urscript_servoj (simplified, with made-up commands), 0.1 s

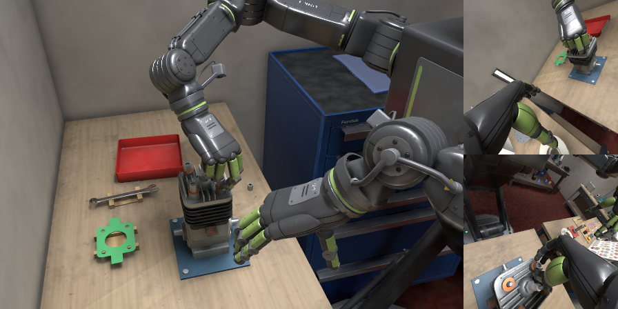R joints 109 42 -115 89 139 -71 -83, 449 -158 204, 2 -4 -100, -45 89 -5, 15, tips 15 31 124, 24 61 125, 6 62 125, -10 41 60, -22 40 53. L joints 101 51 -87 118 83 -65 33, 453 112 276, 0 0 -100, -78 62 0, 96, tips 15 12 123, 21 -106 124, 4 -106 125, -13 -107 122, -28 -104 102. Torso joints 431. Base. Camera 667 438 706, -31 -76 -57, -93 38 0
right: servoj([1.9005, 0.7315, -2.0147, 1.5617, 2.4292, -1.2345, -1.4552])
right: rq_move(215)
right: set_thumb([0.015, 0.031, 0.124])
right: set_index([0.024, 0.061, 0.125])
right: set_middle([0.006, 0.062, 0.125])
right: set_ring([-0.010, 0.041, 0.060])
right: set_little([-0.022, 0.040, 0.053])
left: servoj([1.7692, 0.8826, -1.5192, 2.0601, 1.4435, -1.1339, 0.5750])
left: rq_move(0)
left: set_thumb([0.015, 0.012, 0.123])
left: set_index([0.021, -0.106, 0.124])
left: set_middle([0.004, -0.106, 0.125])
left: set_ring([-0.013, -0.107, 0.122])
left: set_little([-0.028, -0.104, 0.102])
set_torso([0.431])
set_base([0.000, 0.000, 0.0000])

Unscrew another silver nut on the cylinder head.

right: servoj([1.9583, 0.8695, -2.0680, 1.7466, 2.3295, -0.9347, -1.0256])
right: rq_move(212)
right: set_index([0.024, 0.063, 0.126])
right: set_middle([0.006, 0.063, 0.125])
right: set_ring([-0.010, 0.041, 0.061])
right: set_little([-0.021, 0.039, 0.058])
left: servoj([1.7684, 0.8821, -1.5201, 2.0600, 1.4418, -1.1334, 0.5752])
set_base([0.000, 0.000, -0.0001])
